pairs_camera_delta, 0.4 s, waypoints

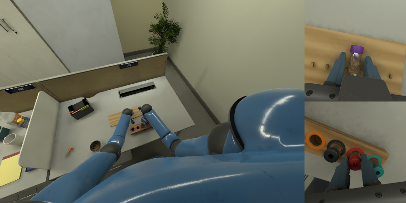R -39 181 904, 0 57 82, 60 -66 46, 26. L -230 114 1005, -20 11 97, 92 -32 22, 38. Base. Camera 922, 0 -56 -83

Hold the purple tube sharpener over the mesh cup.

R: position x=+0 y=+0 z=+0 rotation rx=+0.0 ry=-0.3 rz=-0.4 grip=-8 | L: position x=+0 y=+1 z=+0 rotation rx=-0.4 ry=+0.0 rz=-0.3 grip=-16 | base forward=+0 left=+0 turn_left=+0.0
